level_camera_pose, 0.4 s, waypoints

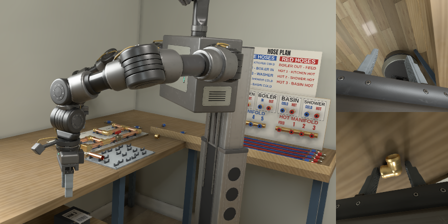R -485 537 1975, 0 100 0, 81 0 59, 56. L -266 450 967, 0 100 0, -40 0 92, 60. Base. Camera 542, 1 20 98, 100 -7 0
R379634744500600500581500559056 L434613492500600500460500592060 B500500500

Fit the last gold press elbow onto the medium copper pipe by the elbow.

R379635744500600500581500559016
